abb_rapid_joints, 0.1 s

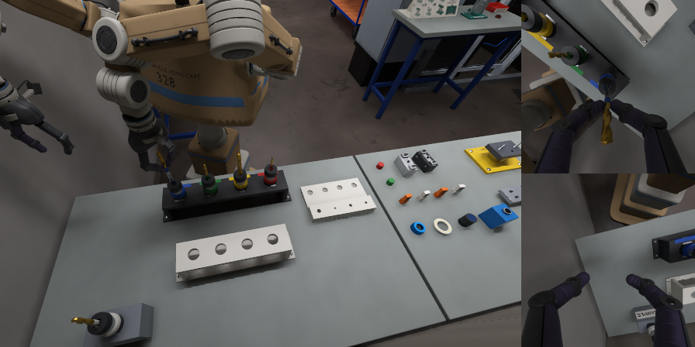R joints 136 16 -124 89 -73 43 54, 418 -211 291, 0 0 -100, -21 98 0, 50, tips 0 -34 146, 0 33 147. L joints 127 -2 -107 92 -70 36 -13, 354 47 244, 0 0 -100, 95 -31 0, 5, tips 0 10 146, 0 -11 146. Torso joints 548. Base. Camera 652 395 738, -57 -15 -81, -28 96 2
T_ROB_R: MoveAbsJ [135.8,16.3,-123.9,88.7,-72.6,43.1,54.2], vmax, fine, tool0;
T_ROB_R: g_MoveTo 49.7;
T_ROB_R: Set_thumb [0.0,-33.5,146.0];
T_ROB_R: Set_index [0.0,32.8,146.5];
T_ROB_L: MoveAbsJ [127.4,-2.3,-107.5,92.1,-69.5,35.5,-12.6], vmax, fine, tool0;
T_ROB_L: g_MoveTo 4.9;
T_ROB_L: Set_thumb [0.0,10.3,145.6];
T_ROB_L: Set_index [0.0,-11.2,146.1];
Set_torso [547.7];
Set_base [0.0,0.0,0.0];

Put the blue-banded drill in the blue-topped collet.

T_ROB_R: MoveAbsJ [135.8,16.3,-123.9,88.8,-72.6,43.1,54.3], vmax, fine, tool0;
T_ROB_R: g_MoveTo 50.2;
T_ROB_R: Set_thumb [0.0,-34.0,146.0];
T_ROB_R: Set_index [0.0,33.4,146.5];
T_ROB_L: MoveAbsJ [125.9,-2.1,-106.8,92.6,-70.0,33.9,-3.9], vmax, fine, tool0;
T_ROB_L: g_MoveTo 0.0;
T_ROB_L: Set_thumb [0.0,1.8,141.9];
T_ROB_L: Set_index [0.0,0.4,141.1];
